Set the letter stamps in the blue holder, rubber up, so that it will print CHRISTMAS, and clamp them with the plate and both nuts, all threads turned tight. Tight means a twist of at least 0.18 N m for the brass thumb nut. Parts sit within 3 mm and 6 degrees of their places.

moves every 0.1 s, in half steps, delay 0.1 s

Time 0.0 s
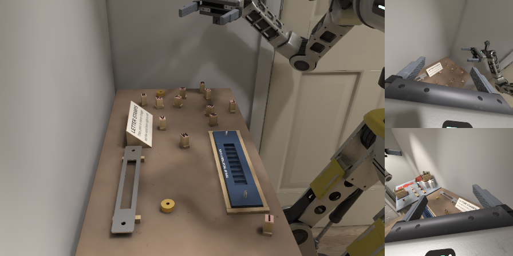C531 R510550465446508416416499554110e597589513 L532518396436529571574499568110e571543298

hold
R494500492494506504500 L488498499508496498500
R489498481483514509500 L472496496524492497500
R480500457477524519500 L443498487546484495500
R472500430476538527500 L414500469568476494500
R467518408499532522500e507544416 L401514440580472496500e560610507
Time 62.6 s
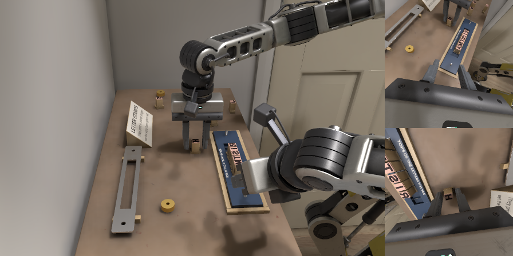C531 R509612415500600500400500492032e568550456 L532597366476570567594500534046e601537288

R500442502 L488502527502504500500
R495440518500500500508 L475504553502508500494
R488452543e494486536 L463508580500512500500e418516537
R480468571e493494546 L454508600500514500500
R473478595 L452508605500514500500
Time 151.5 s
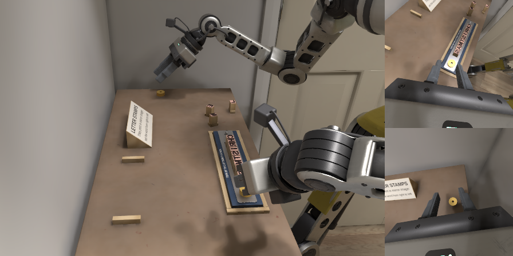C531 R479601490430570486480499598046e583592494 L532597366475569568594500534036e605541292

hold
R498500498
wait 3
R502512500
R504526502e509510486
R504544504
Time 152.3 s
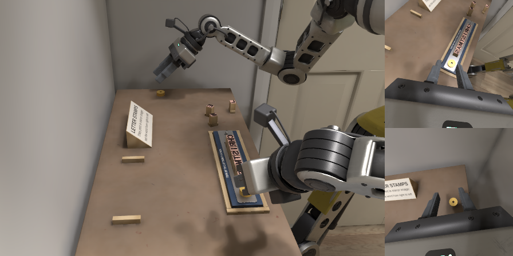C531 R479603489430570486480499598046e584593493 L532597366475569568594500534036e605541292

R504550506500502500500
R504546504
R502534502
R502520500
R502510500500500500470
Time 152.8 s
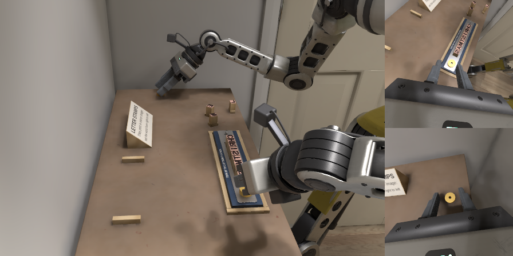C531 R480614490430570487481500598046e588596490 L532597366475569568594500534036e605541292

hold
hold
hold
R500498500
R500482500
R500460498500498500500
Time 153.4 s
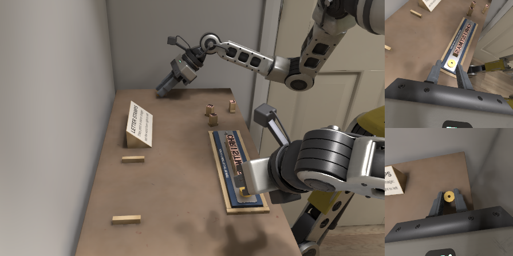C531 R480614490430570486481500598025e587595490 L532597366475569568594500534036e605541292

R507436490500494500500
R517426479500486500500
R541446450500470500500
R562474423500454500500e530496510
R575490408500444500500e540500504
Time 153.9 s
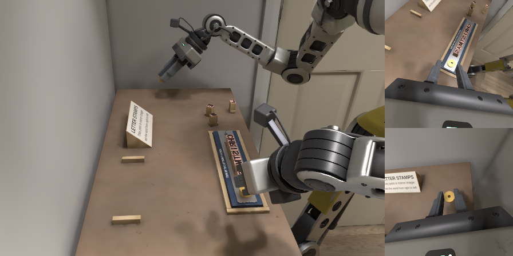C531 R486599483433570475465499594025e589592495 L532597366476569568594500534036e605541292

R580498402500440500500
R582502402498440500500
R584502402498440500500
R586500403500440498500
R585502405500440498500e510494505
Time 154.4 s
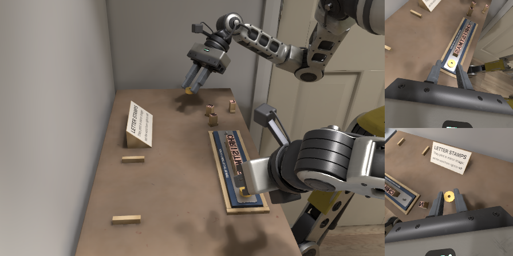C531 R510598454458570442419499558025e598590498 L532597366476569568594500534036e605541292

R583508406498440500500e504498500
R579516414498444500500e502500502
R562518435500458500500e500500502
R540518460500472500500 L500500500
R519510481
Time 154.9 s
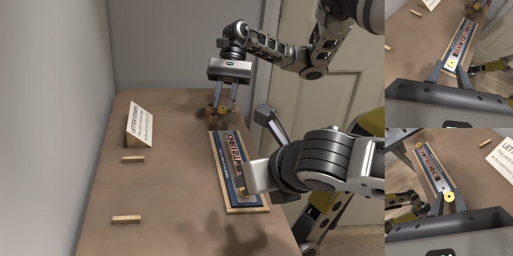C531 R528602435486570430402499518025e599590498 L532597365476569568594500534036e605541292

R504504494
R500500500500500500500
hold
R498500498
R497500486
R495502474
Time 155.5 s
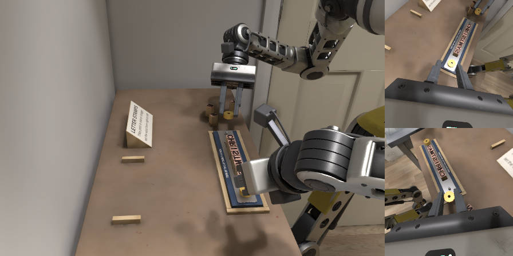C531 R529603434487570430401499517025e598590498 L532597365475569568594500534036e605541292

R494504466
R494504464
R495508474
R497514490
R500518498
